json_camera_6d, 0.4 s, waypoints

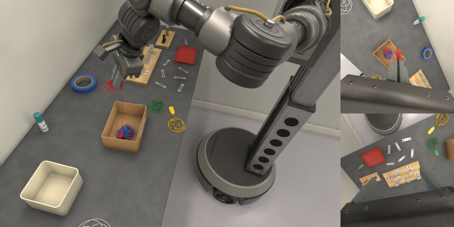R 29 -422 967, -6 65 76, -37 69 -62, 110. L -156 -97 680, -42 53 74, -44 -83 34, 3. Camera 790, 6 -65 -76
{"right": {"position": [0.029, -0.422, 0.967], "rotation": [0.926, 0.321, -0.196, -0.371, 0.691, -0.620], "gripper": 0.110}, "left": {"position": [-0.156, -0.097, 0.680], "rotation": [-0.793, 0.184, -0.581, -0.443, -0.829, 0.342], "gripper": 0.003}}

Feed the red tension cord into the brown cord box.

{"right": {"position": [0.029, -0.422, 0.968], "rotation": [0.926, 0.321, -0.196, -0.371, 0.691, -0.621], "gripper": 0.110}, "left": {"position": [-0.155, -0.127, 0.677], "rotation": [-0.816, 0.125, -0.564, -0.373, -0.859, 0.349], "gripper": 0.000}}
